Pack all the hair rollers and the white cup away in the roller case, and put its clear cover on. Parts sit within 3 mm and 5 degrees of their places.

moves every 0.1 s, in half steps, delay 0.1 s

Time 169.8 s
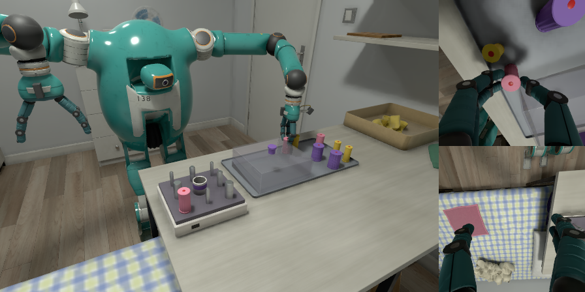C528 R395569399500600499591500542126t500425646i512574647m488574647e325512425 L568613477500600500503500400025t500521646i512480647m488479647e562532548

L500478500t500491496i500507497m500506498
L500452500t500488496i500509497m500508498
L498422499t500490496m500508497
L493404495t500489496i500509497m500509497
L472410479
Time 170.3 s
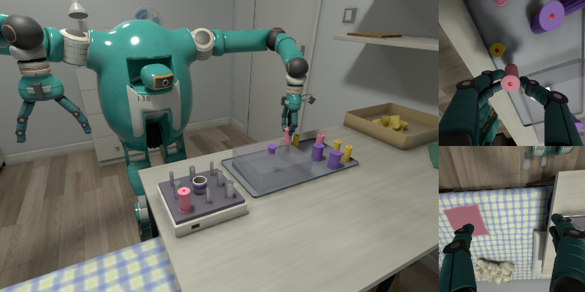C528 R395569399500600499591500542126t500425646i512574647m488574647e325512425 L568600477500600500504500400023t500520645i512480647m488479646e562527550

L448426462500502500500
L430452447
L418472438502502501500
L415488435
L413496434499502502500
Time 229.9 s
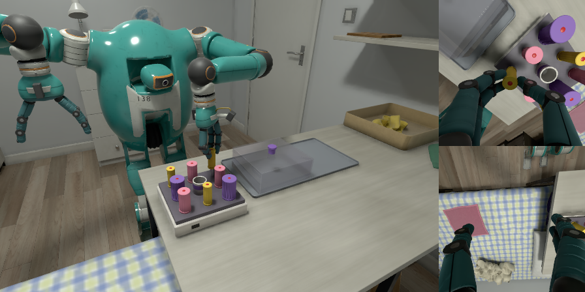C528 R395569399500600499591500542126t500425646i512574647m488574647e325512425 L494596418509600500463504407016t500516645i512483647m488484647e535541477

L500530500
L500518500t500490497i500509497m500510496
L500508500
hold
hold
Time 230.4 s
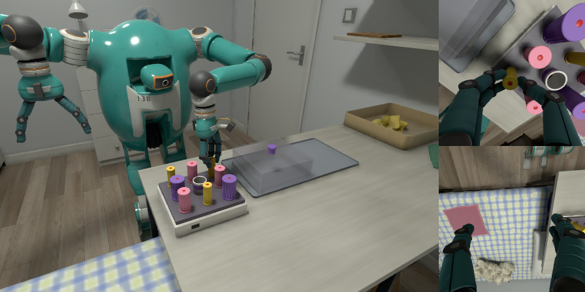C528 R395569399500600499591500542126t500425646i512574647m488574647e325512425 L494602418509600500463503407016t500517645i512483646m488484647e534544477

L500502500502500501500t500494498i500505499m500505498
L500500500t500499500i500501500m500501500
Lt500501500i500499500m500499500
L500496500t500503500i500497500m500498500
L500482500t500504500i500496500m500497500
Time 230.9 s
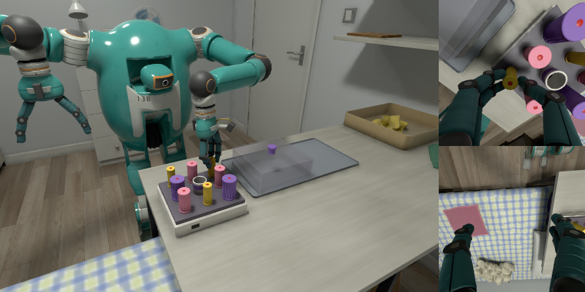C528 R395569399500600500591500542126t500425646i512574647m488574647e325512425 L494602418509600501463504407019t500518646i512482647m488483647e534544477

L502464501t500499500i500501500m500501500
L509442503t500506500i500494500m500493500
L520430509t500507500m500492500
L547448522501502503500
L575478534503502503500
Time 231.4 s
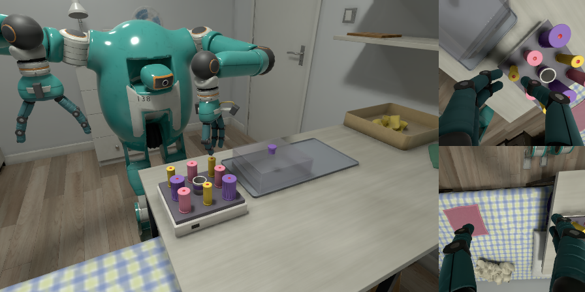C528 R395569399500600499591500542126t500425646i512574647m488574647e325512425 L497589419509600500463504407032t500525646i512476647m488476647e536538478

L588494539503502503500
L590496539503502503500
L588500539503500503500
L588500539503500503500
L588500539503502503500
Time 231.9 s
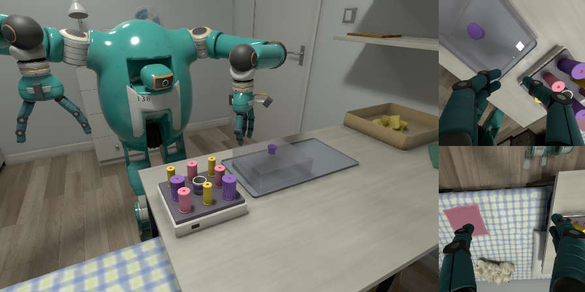C528 R395569399500600499591500542126t500425646i512574647m488574647e325512425 L521587430505600503462505408036t500527646i512474647m488473647e550535494

L590502539503502503500
L587504536504502501500
L577512533504500501500
L547526522
L516534508
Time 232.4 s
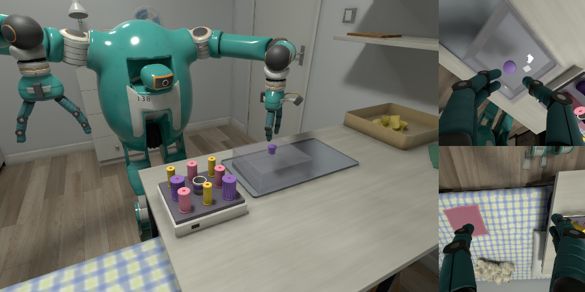C528 R395569399500600499591500542126t500425646i512574647m488574647e325512425 L544589440503600506461506408036t500527646i512474647m488473647e558534509

L500524500
hold
hold
hold
L501518498
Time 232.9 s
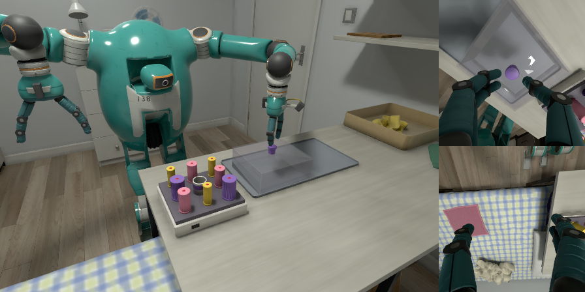C528 R395569399500600499591500542126t500425646i512574647m488574647e325512425 L544593440503600506461506408036t500527646i512474647m488473647e558536510

L503538499
L503544499
L501538498t500495500i500505500m500506500
L500524500t500494500i500506500
L499510502t500494500i500506500m500507500
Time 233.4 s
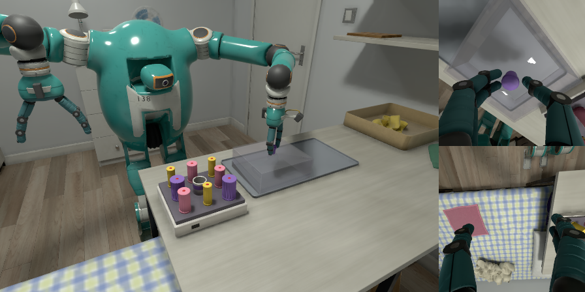C528 R395569399500600499591500542126t500425646i512574647m488574647e325512425 L545603440503600506461507408032t500525646i512476647m488476647e557540510

L500502500t500494499i500506499m500507499
Lt500494500i500506500m500507500
Lt500494500i500506500m500506500
Lt500500499i500505500m500501500
Lt500492497i500506498m500507497
Lt500483492i500512494m500514494
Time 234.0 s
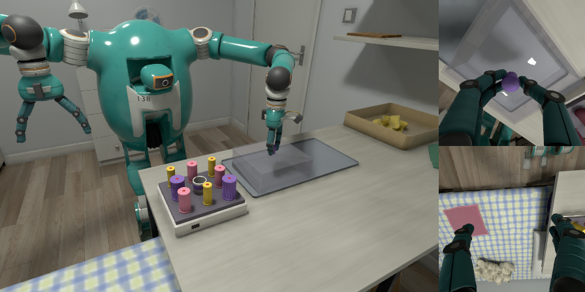C528 R395569399500600499591500542126t500425646i512574647m488574647e325512425 L545603440503600506461506408018t500518646i512484647m488483648e557540510

L500496500i500511495
L500476500
L498452499t500484493i500511496m500513495
L494426498
L488408491t500482492i500513495m500515494
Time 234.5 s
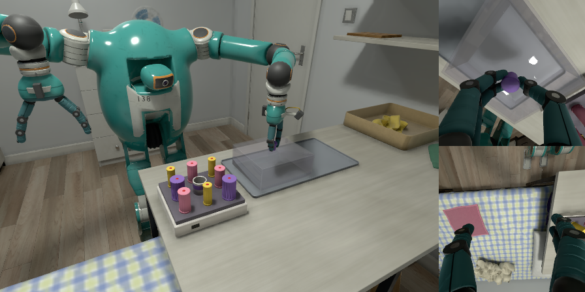C528 R395569399500600499591500542126t500425646i512574647m488574647e325512425 L545598440503600506461506408014t500516645i512485646m488485647e558538510

L470406478t500480491i500515494m500517493
L449420464t500478489i500516493m500519492
L432440452e471472438
L422458446t500478490e463470431
L417472442e456478428
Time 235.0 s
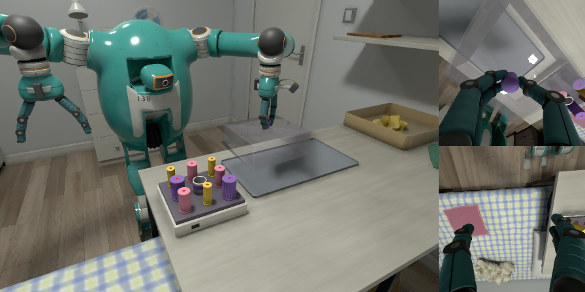C528 R395569399500600499591500542126t500425646i512574647m488574647e325512425 L534576432503600506461506408014t500516645i512486646m488485646e554529500

L416484439e450478428
L416494439e446478431
L414498439499500502500e440486431
L414500439
L414498439
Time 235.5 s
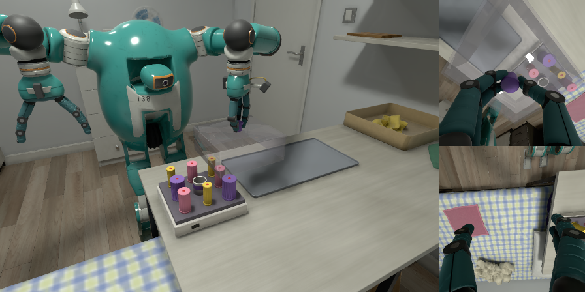C528 R395569399500600500591500542126t500425646i512574647m488574647e325512425 L511573416503600506461507408013t500516645i512486646m488485646e539523480

L416498439
L419500443
L434500454
L454498468
L478498484
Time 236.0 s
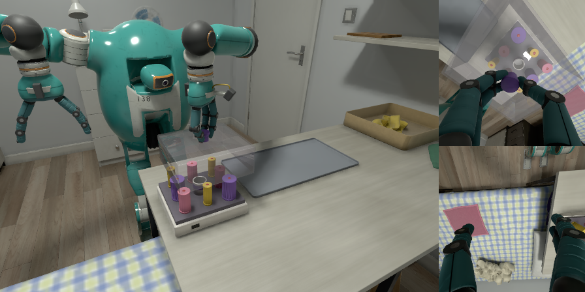C528 R395569399500600499591500542126t500425646i512574647m488574647e325512425 L489573400503600506461507408013t500515645i512486646m488485646e518522465

hold
hold
hold
L503516499501502503500
L503536497503502503500
